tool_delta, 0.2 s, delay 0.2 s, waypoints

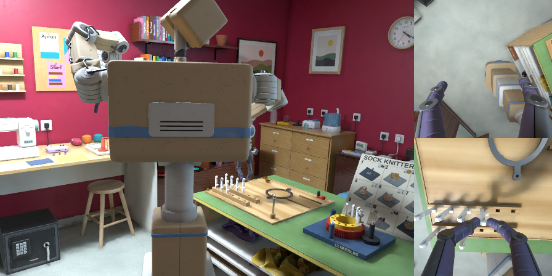R 192 499 1590, 0 100 0, 60 0 -80, 10, tips 0 -13 146, 0 14 147. L -418 175 1524, 0 100 0, 99 0 12, 126, tips 0 75 146, 0 -74 147. Base. Camera 1380, 0 19 98, 100 -2 0

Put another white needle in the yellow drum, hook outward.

R503519471500500517490t500508496i500487494 L500499500500500500500 B499500500
